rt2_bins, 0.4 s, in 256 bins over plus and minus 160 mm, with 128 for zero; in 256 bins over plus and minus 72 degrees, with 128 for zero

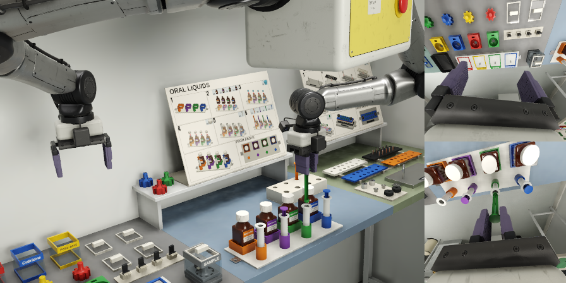R 197 -260 1056, 0 0 -100, -22 -98 0, 19. L 472 231 1159, 0 0 -100, -47 -88 0, 94. Base. Camera -389 795 1486, 63 -73 -28, -77 -64 -5

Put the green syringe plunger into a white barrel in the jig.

0 128 128 118 128 128 128 254 128 128 128 128 128 128 0 128 128 128
